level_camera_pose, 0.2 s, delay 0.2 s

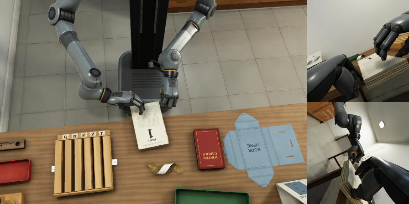R -22 1068 444, 50 77 -41, 87 -45 21, 41, tips 16 16 124, 26 73 125, 6 73 125, -15 73 121. L 101 1092 472, -18 83 -52, -20 49 85, 0, tips 24 -44 80, 23 -47 124, 6 -44 75, -13 -40 67. Base. Camera 1975, 5 91 41, 100 -5 0
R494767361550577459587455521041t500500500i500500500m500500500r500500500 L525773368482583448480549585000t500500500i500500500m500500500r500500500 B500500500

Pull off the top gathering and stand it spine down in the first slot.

R494767361550576460586454520023t502508500 Lt499500500i500501500
